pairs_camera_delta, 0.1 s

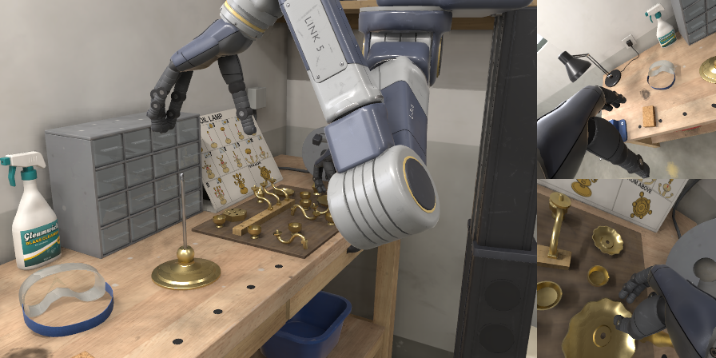R 182 32 1663, 7 99 15, -51 -10 85, 26, tips 15 26 125, 24 67 125, 6 68 125, -10 40 66, -21 39 60. L -82 -74 702, 0 96 28, 96 8 -27, 96, tips 15 12 123, 21 -106 124, 4 -106 125, -13 -107 122, -28 -104 102. Base. Camera 536, 0 -96 -28

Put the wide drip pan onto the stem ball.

R: position x=-1 y=+14 z=+4 rotation rx=+0.0 ry=+0.0 rz=+0.0 thumb thumb_x=+0 thumb_y=+0 thumb_z=+0 index index_x=+0 index_y=+0 index_z=+0 middle middle_x=+0 middle_y=+0 middle_z=+0 little little_x=+0 little_y=+0 little_z=-1 | L: position x=+0 y=+0 z=+0 rotation rx=+0.0 ry=+0.0 rz=+0.1 | base forward=+0 left=+0 turn_left=+0.0
